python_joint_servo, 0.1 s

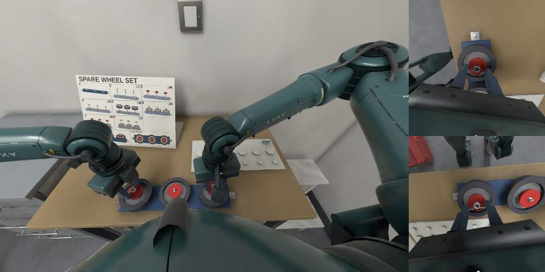R joints 103 28 -110 131 -90 72 100, 292 -77 85, 0 -1 -100, -1 100 -1, 38. L joints 102 50 -111 132 -92 77 -35, 325 171 84, -1 0 -100, 90 -43 -1, 38. Torso joints 403. Base. Head -10 45. Camera 109 -14 483, 70 -12 -70, -17 -99 0
right.servo_j([1.800, 0.495, -1.923, 2.285, -1.567, 1.262, 1.738])
right.gripper.move(0.038)
left.servo_j([1.774, 0.873, -1.933, 2.303, -1.605, 1.336, -0.606])
left.gripper.move(0.038)
torso.move(0.403)
base.move(0.000, 0.000, 0.000)
head.move(-0.172, 0.781)

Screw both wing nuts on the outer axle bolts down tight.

right.servo_j([1.799, 0.499, -1.922, 2.287, -1.572, 1.256, 1.738])
right.gripper.move(0.048)
left.servo_j([1.774, 0.876, -1.933, 2.310, -1.616, 1.333, -0.600])
left.gripper.move(0.048)
